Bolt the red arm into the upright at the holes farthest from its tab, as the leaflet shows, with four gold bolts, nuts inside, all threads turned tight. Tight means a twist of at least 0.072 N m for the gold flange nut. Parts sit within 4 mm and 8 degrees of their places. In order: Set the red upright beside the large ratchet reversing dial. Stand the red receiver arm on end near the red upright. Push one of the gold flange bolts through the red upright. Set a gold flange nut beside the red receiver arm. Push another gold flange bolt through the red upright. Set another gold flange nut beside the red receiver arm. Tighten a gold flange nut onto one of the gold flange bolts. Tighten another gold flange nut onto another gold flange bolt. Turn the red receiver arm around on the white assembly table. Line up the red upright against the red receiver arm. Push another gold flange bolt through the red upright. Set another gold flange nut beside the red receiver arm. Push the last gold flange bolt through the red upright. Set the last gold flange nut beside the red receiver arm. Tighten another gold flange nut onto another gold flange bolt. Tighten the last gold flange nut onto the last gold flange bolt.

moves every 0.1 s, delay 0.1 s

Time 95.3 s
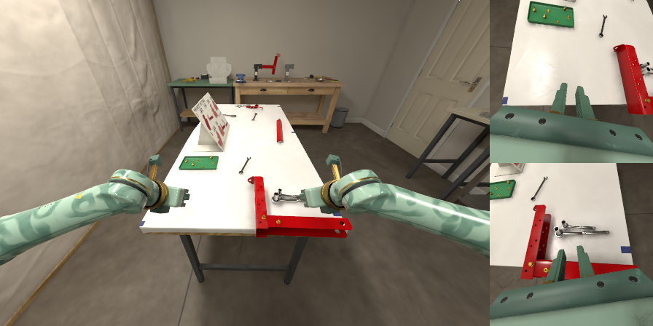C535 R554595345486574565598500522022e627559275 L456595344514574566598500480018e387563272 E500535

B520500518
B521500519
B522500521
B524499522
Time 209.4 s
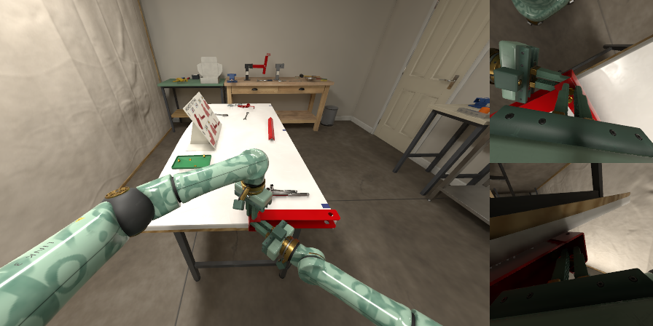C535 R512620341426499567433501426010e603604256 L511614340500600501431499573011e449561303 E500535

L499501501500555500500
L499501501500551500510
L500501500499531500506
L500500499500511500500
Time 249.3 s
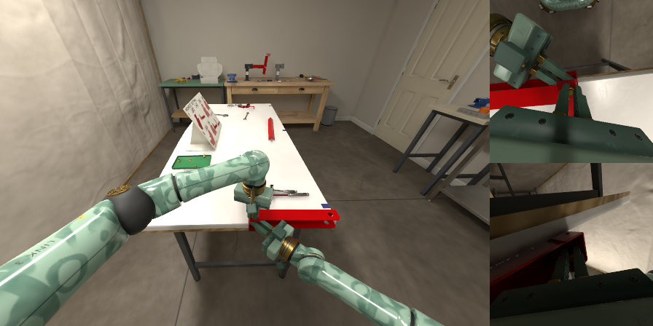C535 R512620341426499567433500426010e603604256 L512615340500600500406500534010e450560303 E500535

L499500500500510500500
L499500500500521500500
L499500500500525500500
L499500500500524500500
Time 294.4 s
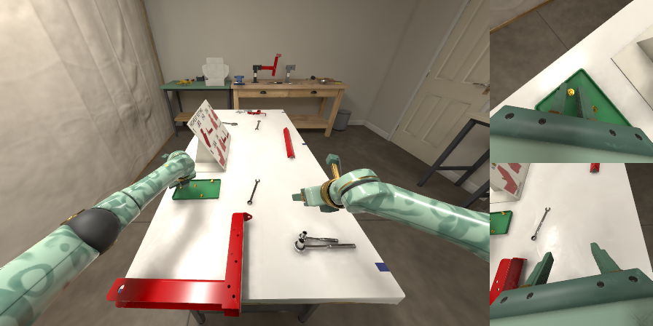C535 R554595346485574566598500522072e626561276 L432625389466585541576500565019e430571298 E500535

hold
hold
L500499499
hold
hold
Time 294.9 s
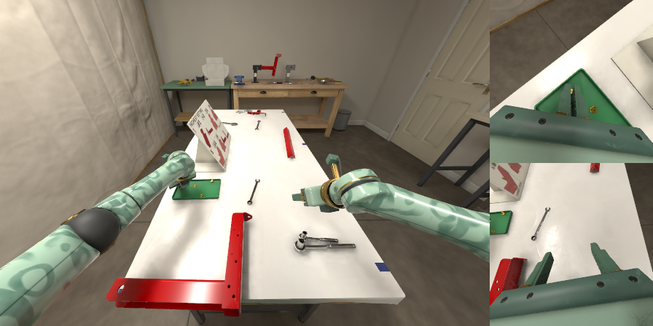C535 R554595346485574566598500522072e626561276 L432625389466585541576500565005e430571298 E500535

L500491500
L502482499500501499500
L511475493497502492500
R498499499501499500500 L522472486494504482500
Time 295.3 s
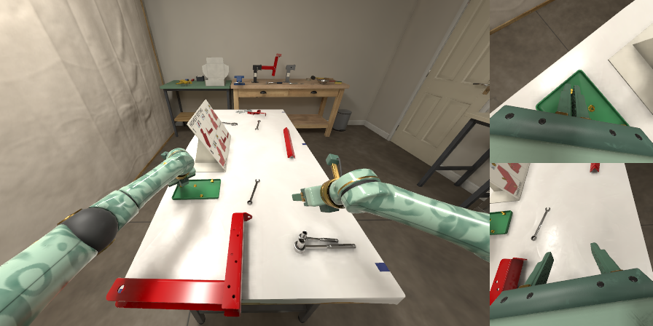C535 R554595346485574566598500522072e626561276 L432621389467585541577499564005e428570297 E500535

R489497500503495502500 L537474477492507469500
R476495500507490505460 L549477469489509459500
R457492501512482509460 L555478465487510455500
R443490501517476512468 L557476464486511453500
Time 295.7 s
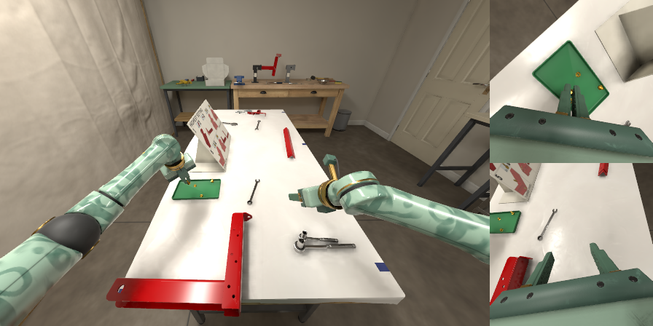C535 R549594346477570568595502530054e625563276 L447610380509594533577473558005e420572294 E500535

R437488500519473514500 L556473464486511452500
R436487498519472514500 L554471464486511452500
R437487497520472514500 L552470465487511453500
R440487497519473514500 L548470467488511455500
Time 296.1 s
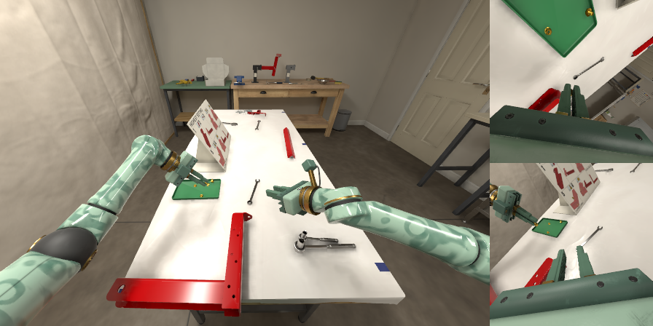C535 R522589346439544566576507565022e620571278 L472599364572569509553437557005e419578290 E500535

R454490496515479511500 L536476474490508464500
R470492497510486507500 L524484482493505475500
R485496498505492504500 L513491489496503487500
R496498499
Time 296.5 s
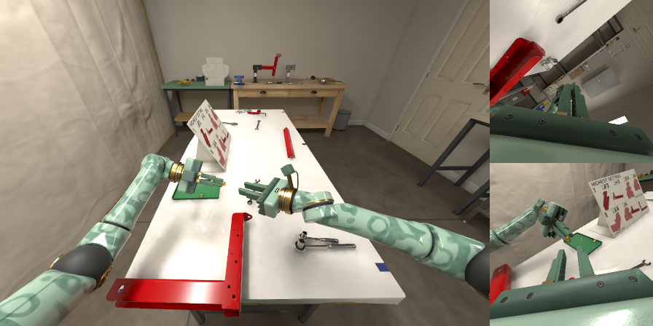C535 R502585345416519550551501586022e612573284 L488589353597523493522425562005e426587286 E500535

hold
hold
hold
R497500501501500500485
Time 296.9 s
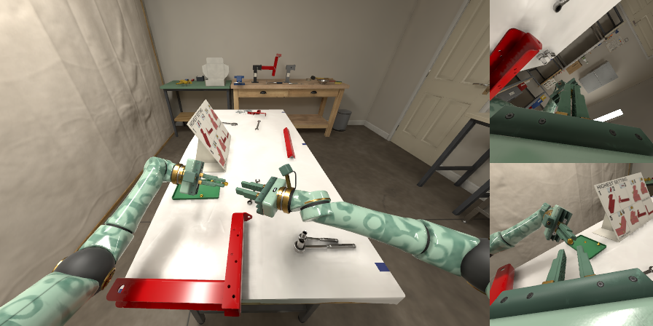C535 R501585345414517548549500587022e612572285 L489588352598519491520425563005e427588286 E500535

R492500503
R487501506
R484501508
R486501507
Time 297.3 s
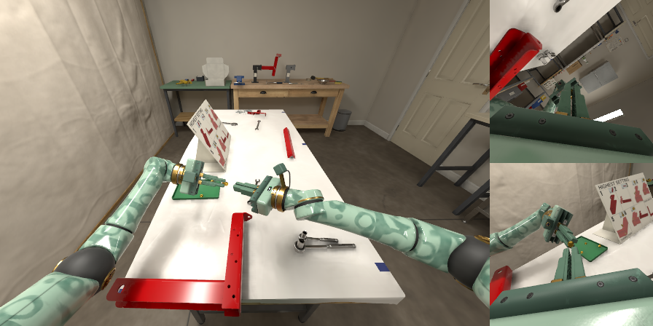C535 R497585347414517548549500587004e609573286 L489588352598519491520425563005e427588286 E500535

R491500504500501500500
R496500502
hold
hold
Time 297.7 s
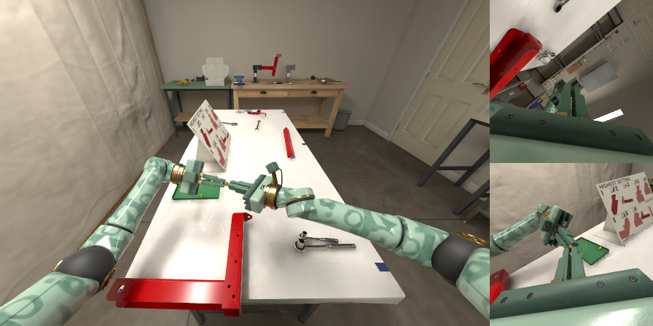C535 R493586349414517549549500587004e604574289 L489588352598519491520425563005e427588286 E500535

hold
R499500500
R498500500
R498500501
R498500501
R498500501
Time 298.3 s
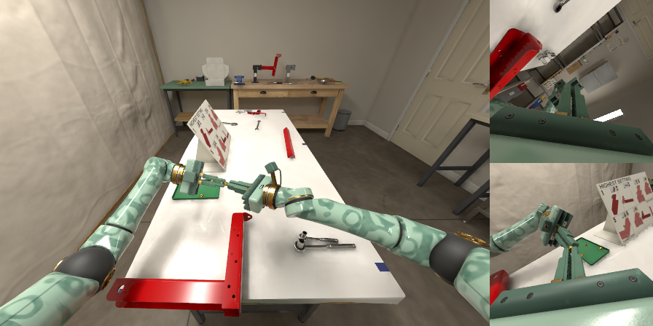C535 R492586349414517549550500587004e604575289 L489588352598519491520425563005e427588286 E500535

R498500501
R497499501
R497499500
R498500500
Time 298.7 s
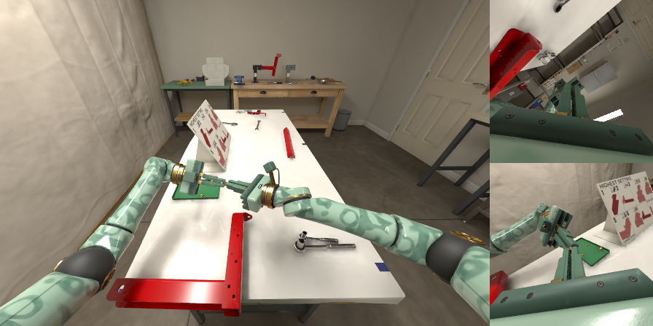C535 R491586350414517549550500587004e602575290 L489588352598519491520425563005e427588286 E500535

R498500501
R497500501
R500499499
hold
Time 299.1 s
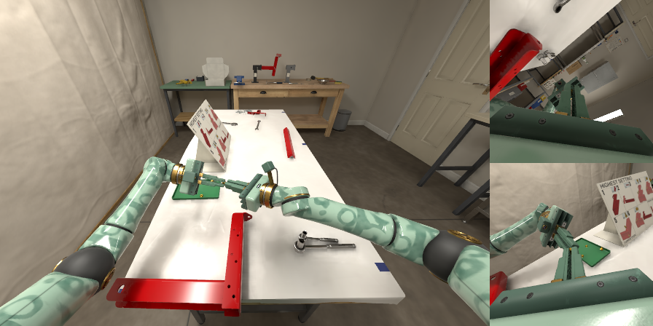C535 R490586350414517549549500587004e602575290 L488588353598519491520425563005e426588286 E500535

hold
hold
R500500500
hold
R500499500500500500517
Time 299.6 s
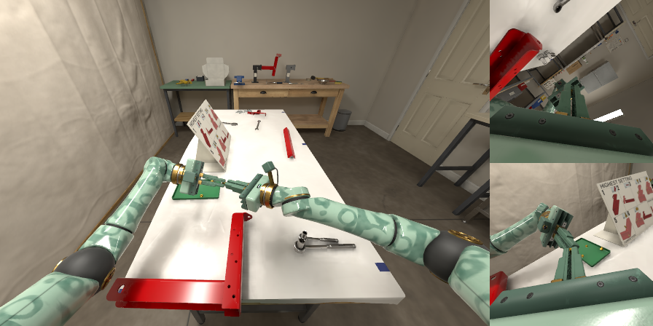C535 R491586350414517549549500587004e602575290 L489588352598519491520425563005e427588286 E500535

R500499499
R500500499
R501500499500500499500
hold
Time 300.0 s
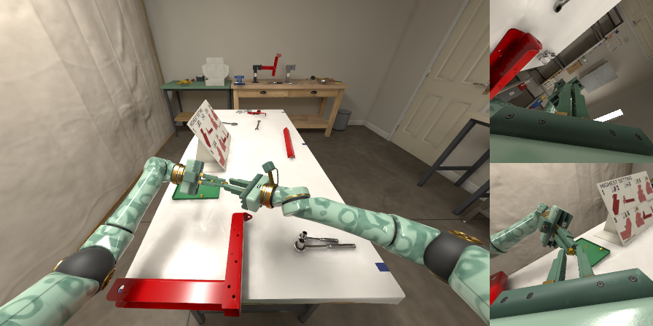C535 R491586350414517549549500587021e602575290 L489588352598519491520425563005e427588286 E500535

hold
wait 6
R499500500
R498500501
R498500501500499501500
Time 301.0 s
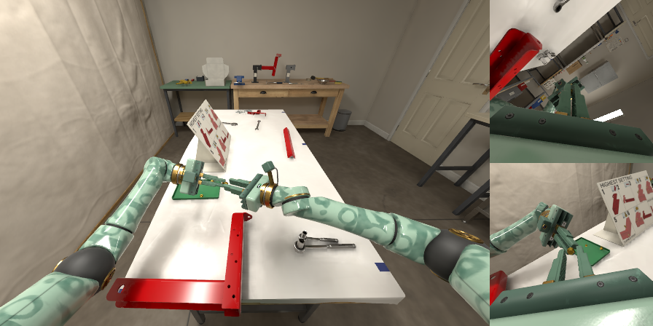C535 R491586350414518549549500587021e602574290 L489588352598519491520425563005e427588286 E500535

R498500501
hold
hold
hold
R500500499500500500479
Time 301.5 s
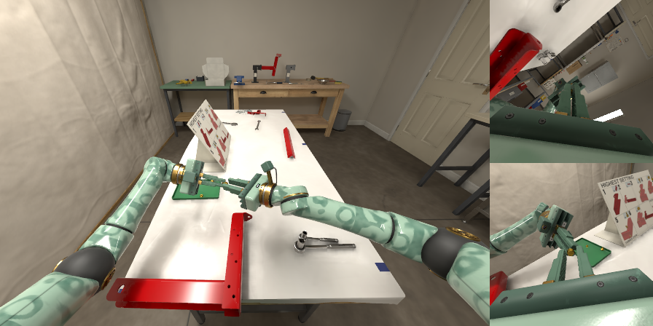C535 R490586350414517548549500587021e601574291 L489588352598519491520425563005e427588286 E500535

hold
R501499500
hold
hold
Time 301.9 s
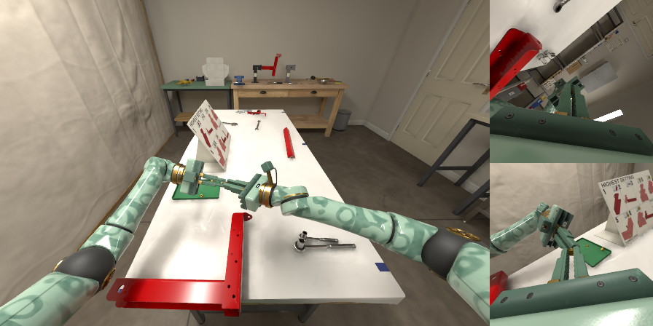C535 R490587350414517548548500587010e601574291 L489588352598519491520425563005e427588286 E500535

hold
L499500499500500500510
L500500499500500500508
hold
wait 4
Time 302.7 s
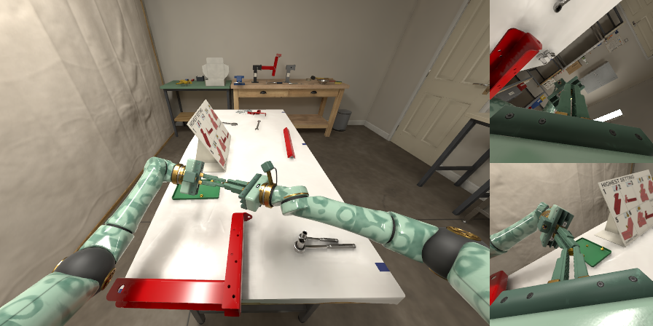C535 R490587350414517548548500588010e601573291 L489588352598519491520425563010e427588286 E500535

hold
hold
hold
L495500502500500500507
L490501505501500501500
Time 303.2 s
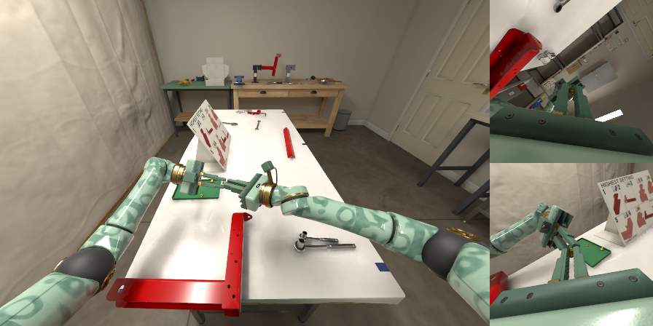C535 R490586350414517548549500587010e601574291 L489589352598519491520425563013e427588286 E500535

L485504509503500503500
R501500500499501500500 L482508513506501507518
R504500501499502499500 L481513516512501514500
R510501502498504498500 L481518518517501520500
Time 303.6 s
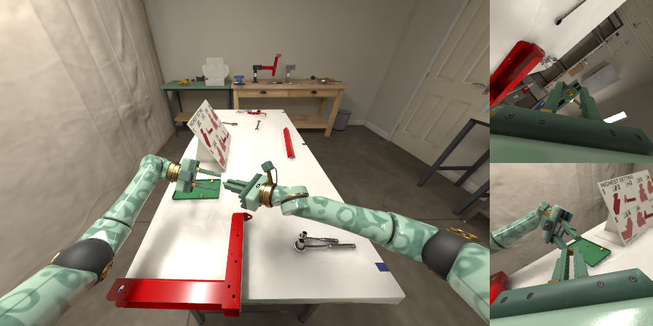C535 R490587350414517548549501587010e601574291 L483591356597525492525423559038e426583289 E500535

R527503505493510495500 L480519520519501523500
R545505509489517493500 L479519521521501524500
R557507512487522491500 L479519521521502524500
R563508513485524489500e522491488 L479519522521501525500
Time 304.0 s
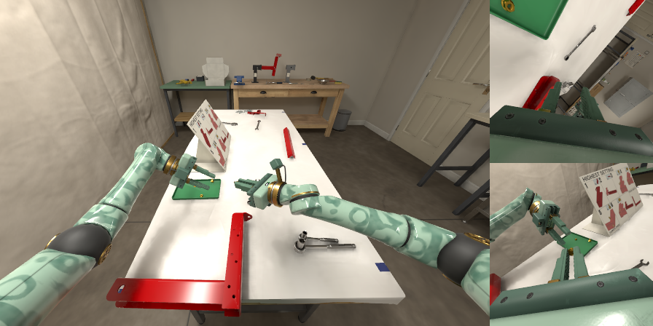C535 R502588353424528558562505578010e607574287 L474599365583555501551422536038e425577293 E500535

R564508513484524488500 L479519522521501525500
R566508512484525488500 L478518522521501525500
R565507511485525489500 L478517523521501524500
R563507510486524489500 L478516523522501524500
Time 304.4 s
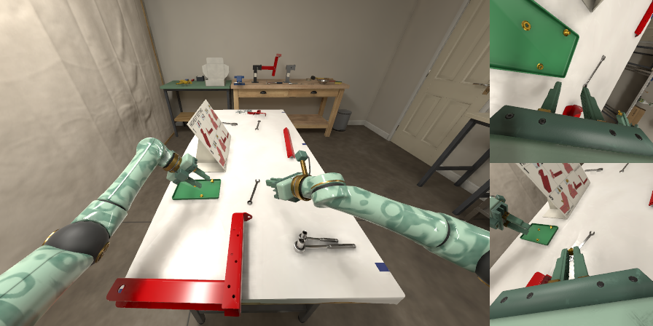C535 R530592359455554571586507550010e616568283 L464608375558579520579440512038e424576293 E500535

R549505507488519491500 L478515523522501524500
R533503504492513494500 L478514523521501524500
R516501502496507496500 L479513522521501523500
R506500500 L480512521520501522500
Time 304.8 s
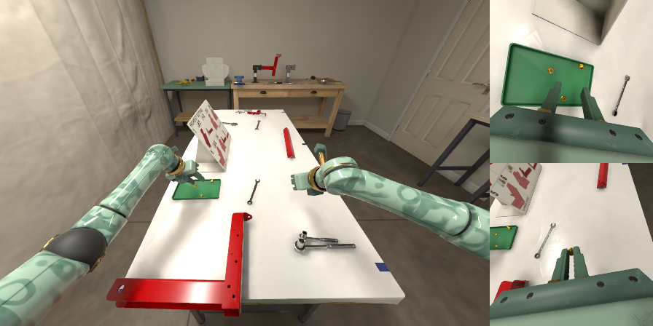C535 R551595363483570570597501523010e619562283 L454615385528585545596471496038e423579291 E500535

L485508516516501517500
L491505510510501511500
L496503504506500506500
L499500501
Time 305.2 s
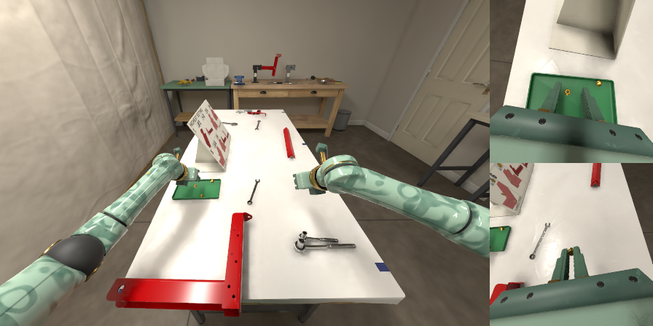C535 R553595363486571569598500521010e619562283 L447619393508577563599498490038e422582289 E500535

hold
hold
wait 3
L500501499500500500481
L500502500
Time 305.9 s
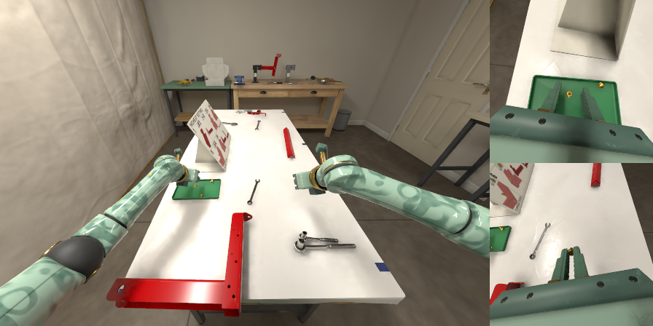C535 R553595363485571569598500521010e619562283 L447619393506576565600500490038e422582289 E500535

L500503501499500500500
L500503501
L501504501
L501505500
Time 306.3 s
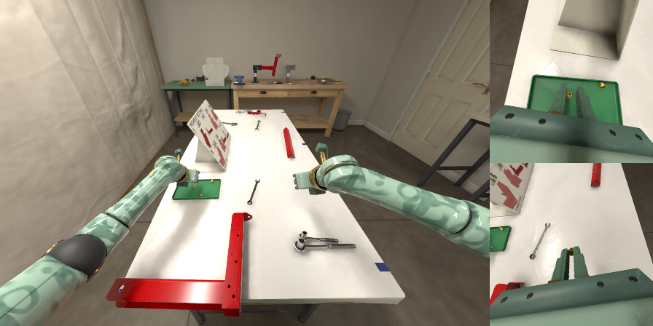C535 R553595363485571569598500521010e619562283 L447620393506577564600500490019e423582289 E500535

L500508500
L500511499
L500510499
L500507499
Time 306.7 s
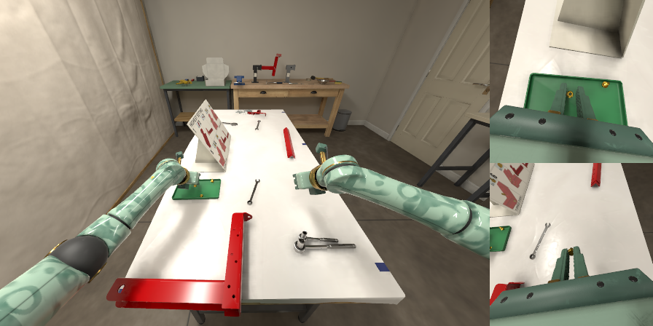C535 R553595363485571569598500521010e619562283 L447624394506577564600500490019e424582289 E500535

hold
L500500500
hold
hold
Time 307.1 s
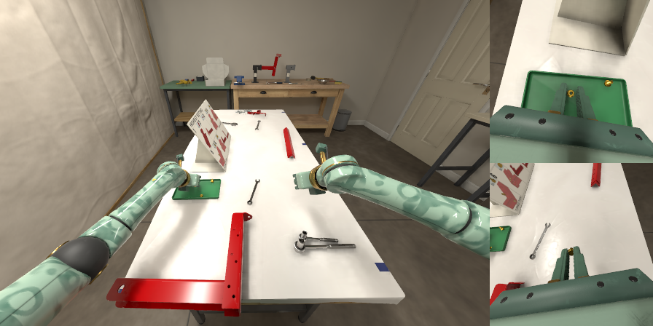C535 R553595363485571569598500521010e619562283 L447626394506577564600500490019e424583289 E500535

hold
L500500499
L500501499
L500502499
L500502500
L500502500
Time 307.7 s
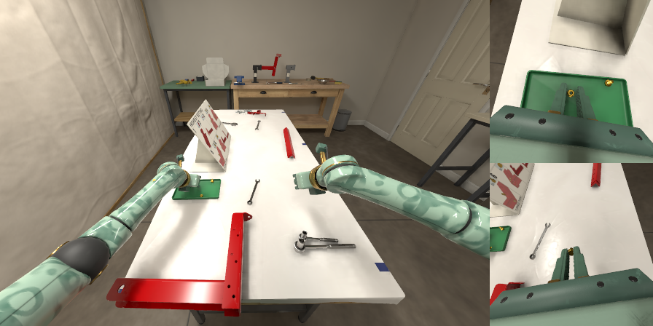C535 R553595363485571569598500521010e619562283 L447627394506577564600500490019e424583289 E500535

L500503499
L500499499
hold
hold
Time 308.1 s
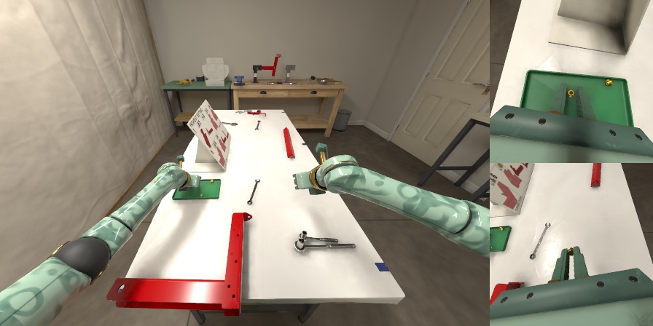C535 R553595363485571569598500521010e619562283 L447627394506577564600500490019e424583289 E500535

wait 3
L500499500
L499498500
L499498500
L499498500
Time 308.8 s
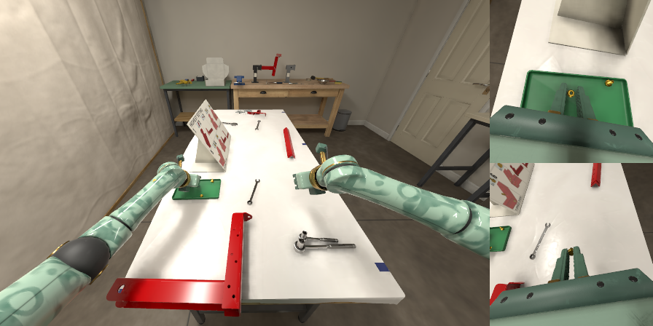C535 R553595363485571569598500521010e619562283 L447627394506577564600500490019e424583289 E500535

L500498500
hold
hold
hold
L500499500500501500481
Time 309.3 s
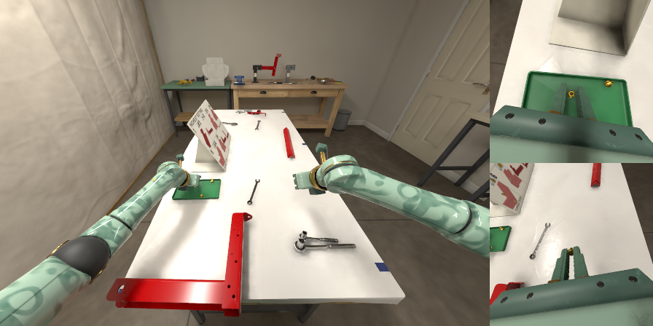C535 R553595363485571569598500521010e619562283 L447626394506577564600500490019e424583289 E500535

hold
hold
L500500499
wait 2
L500493499
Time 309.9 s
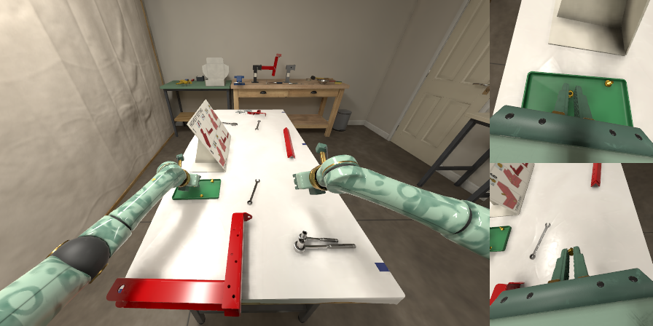C535 R553595363485571569598500521010e619562283 L447626394507577564599500489011e424583289 E500535

L500485499
L502476495
L505469488501501499500
L509468477502502499500
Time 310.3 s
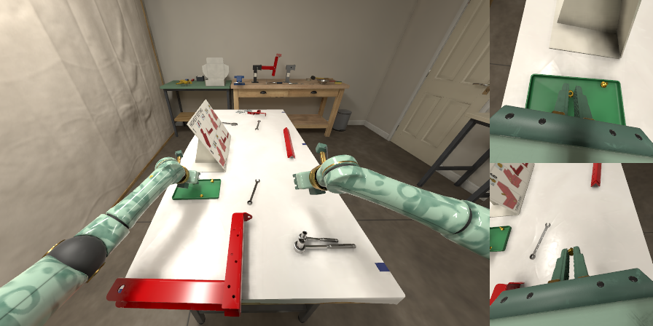C535 R553595363485571569598500521010e619562283 L447620393507577564599500490011e422582289 E500535

L513470468502503500500
L516472462503503500500
L517473460503504499500
L516473460502504499500
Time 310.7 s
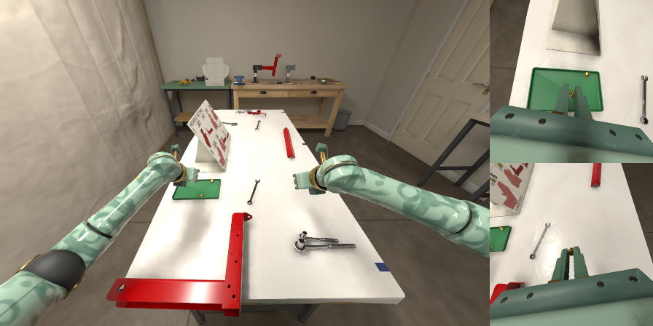C535 R553595363485571569598500521010e619562283 L452607380509574567599500486011e414585282 E500535

L515475463502503499500e490505489
L512481471502503499500e495504492
L508488481
L504494491
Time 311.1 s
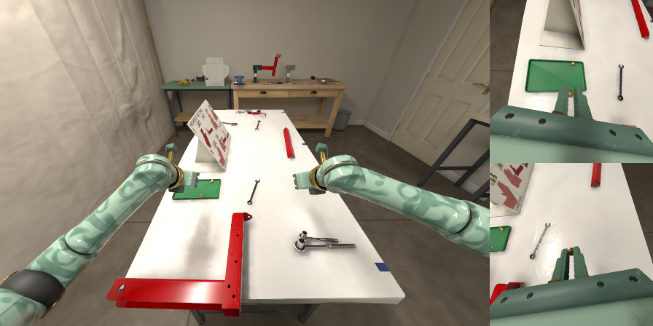C535 R553595363485571569598500521010e619562283 L459596365514570570598500481011e409587277 E500535

hold
hold
L500500499
B499500500
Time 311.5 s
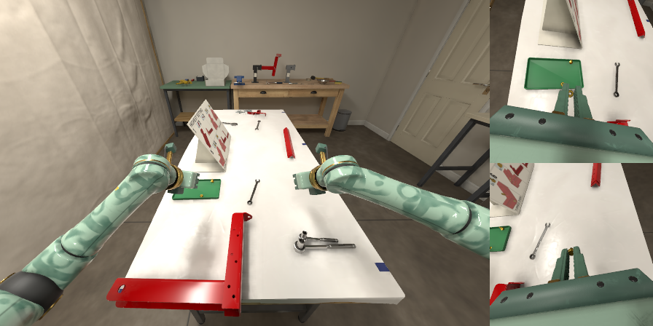C535 R553595363485571569598500521010e619562283 L460595363514571569598499481011e408587277 E500535

B493500499
B481500499
B468501498
B457501497
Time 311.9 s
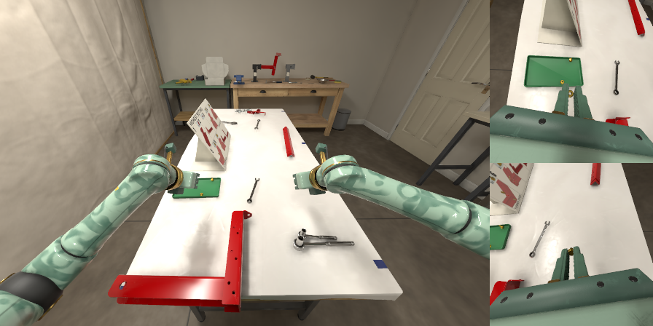C535 R553595363485571569598500521010e619561282 L460595362514571569598499481011e408587275 E500535

B448501496
B442501496
B440501496
B440501496
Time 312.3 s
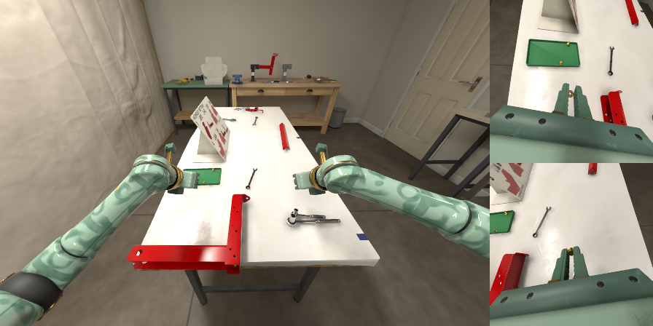C535 R552595363485571569598500521010e619562283 L460595362514571569598499481011e408587276 E500535

B444501496
B452500496
B463500497
B474501498
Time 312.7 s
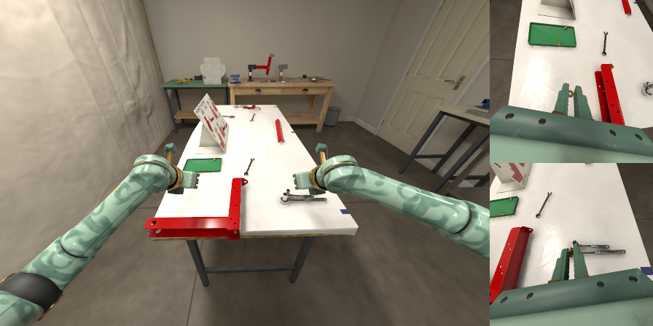C535 R553595363485571569598500521010e619562284 L460594363514570570598499481011e408588277 E500535

B487500499
hold
hold
hold
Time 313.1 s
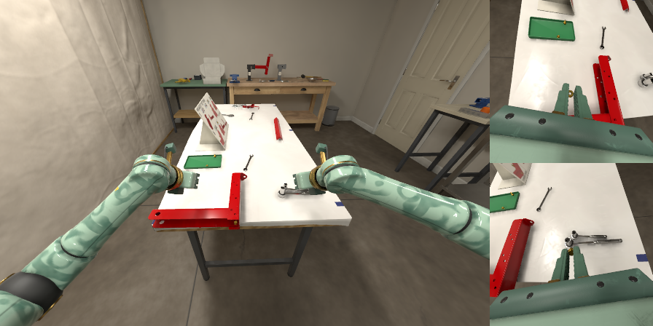C535 R553595363486571569598500521010e619562284 L460595363514570570598499481011e408588277 E500535

hold
hold
hold
R492500498498508503500 L499504492498499500500
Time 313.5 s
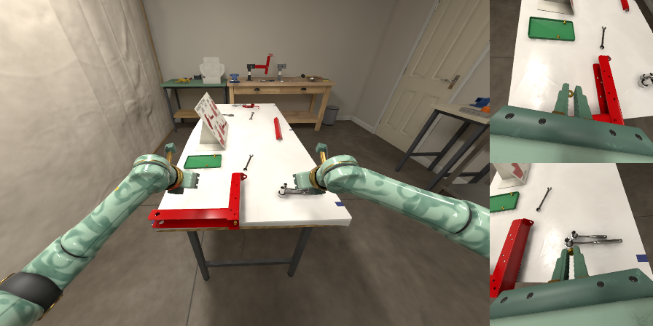C535 R553595363485571569598500521010e619562284 L460595363514571569598499481011e408587277 E500535

R482500495495518506500 L497508482497497500500
R470501493491530509500 L495514471495495500500
R461502490488539513500 L495519464493494499500
R456502488487544514500 L495517468493495499500
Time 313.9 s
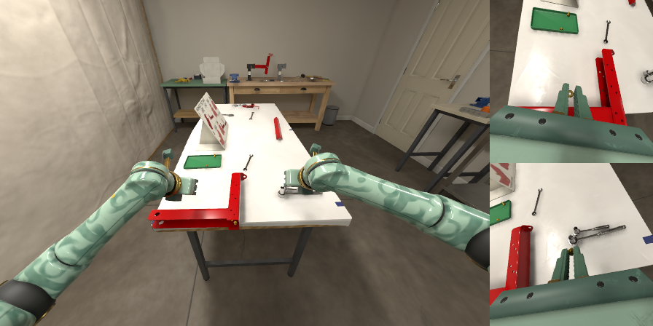C535 R545595361496576565599509494010e609563291 L459598355511573567599498485011e406589273 E500535

R454502487486546515500 L497511478495497500500
R452501486486547515500e435481525 L499505489497498501500
R451501486487546515500 L500501496
R450501486487546516500
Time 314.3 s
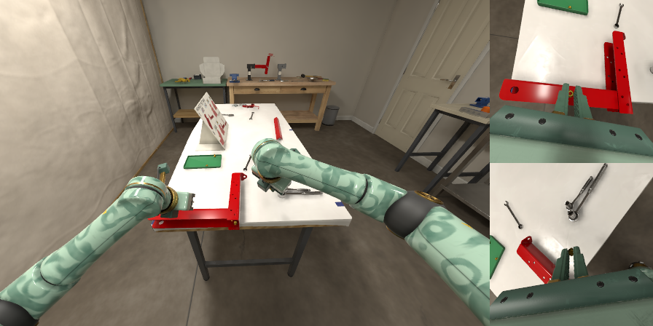C535 R525597356516589542569521430010e582559303 L457604345508578562600497491011e403591268 E500535

R450501485487545516500
R450501485487544516500
R453503487488542515500
R464509491491532512500
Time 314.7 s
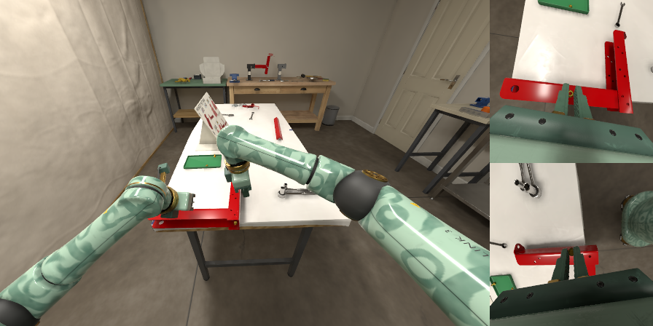C535 R503598349514598510503510401010e557551306 L457604345508578562600497491011e404591269 E500535

R477516494495521508500
R490518497498510504500
R498514499
R500507499
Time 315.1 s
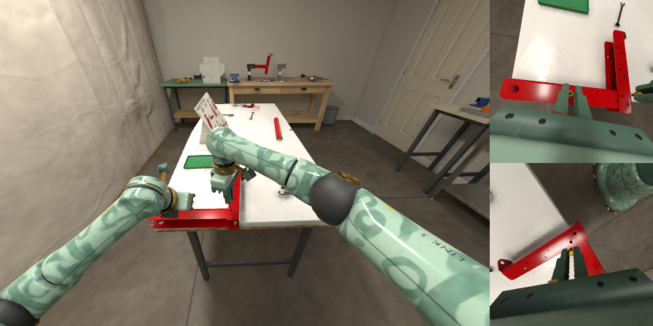C535 R492604346504600497468498405010e547552304 L457604345508578562600497491011e404591269 E500535

hold
R501500500
hold
hold
hold
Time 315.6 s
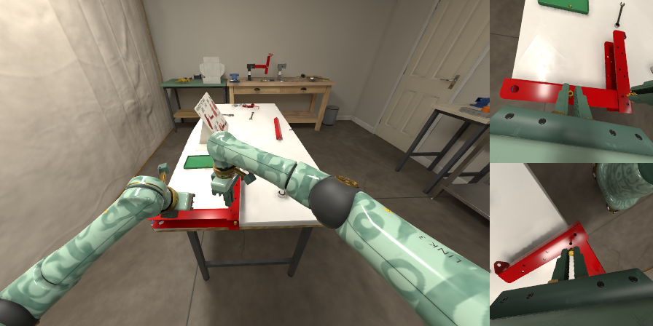C535 R492606346503600497468498405010e547554304 L457604345508578562600497491011e403591268 E500535

R501501500
R502503500500501500500
R503506500
R503507500
R502506500
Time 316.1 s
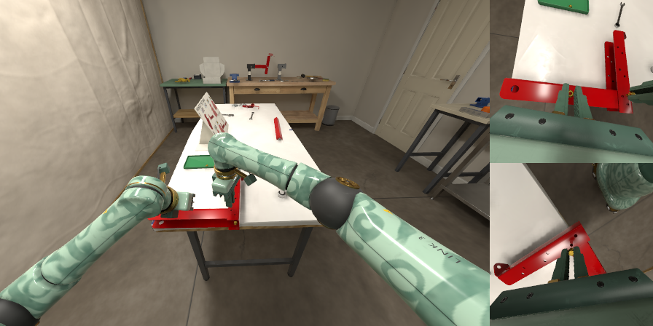C535 R493607346503600497467498405010e548555303 L457604345508578562600497491011e403591268 E500535

R502504499
hold
hold
R500500500
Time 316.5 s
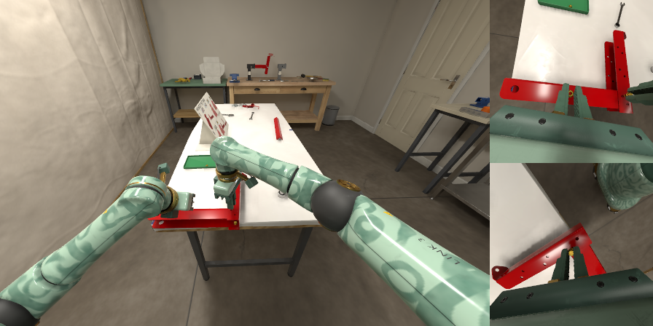C535 R494609346503600497467498405010e549556303 L457604345508578562600497491011e403591268 E500535

hold
hold
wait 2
R500501499
R500502499
